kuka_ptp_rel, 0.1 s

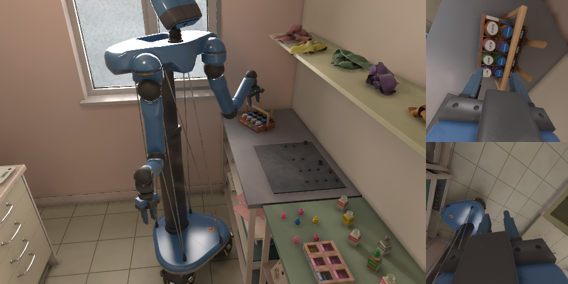R joints 45 1 116 0 -113 -45, 336 -470 972, 5 -5 -100, 0 -100 5, 30. L joints 99 21 107 0 -113 68, 1 703 1067, -3 25 -97, 23 94 24, 60. Torso joints 780. Base. Camera 1265 -988 1947, -61 61 -50, 71 70 -2

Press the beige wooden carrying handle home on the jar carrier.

L: PTP_REL {A1 0.10, A2 -1.64, A3 2.46, A4 0.07, A5 -0.09, A6 -0.05}
